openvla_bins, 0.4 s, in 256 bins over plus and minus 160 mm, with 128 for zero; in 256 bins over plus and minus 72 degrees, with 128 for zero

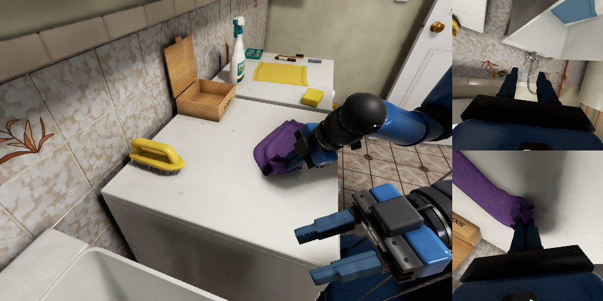R 167 32 608, -38 45 81, 25 89 -38, 8. L 109 130 290, -91 37 17, 13 67 -73, 40. Base. Camera 1308, 0 -76 -65

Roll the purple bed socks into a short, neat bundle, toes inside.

128 88 149 78 152 140 15 128 128 128 128 128 128 110 128 128 128
